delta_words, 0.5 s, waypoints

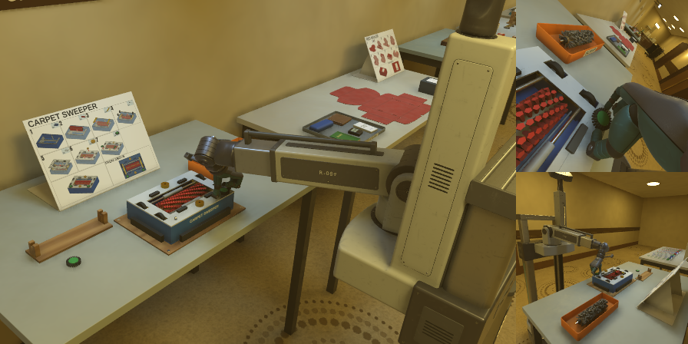R -45 846 1400, 0 100 0, 55 0 83, 20, tips 17 19 106, 17 75 105, 7 33 71, -8 28 65, -16 31 56. Base. Camera 912, 4 48 88, 100 -8 0

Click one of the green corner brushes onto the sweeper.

R up 12 tipleft 1 open 3t499499499i499502500m499503516r499503510l499501513 B500500500
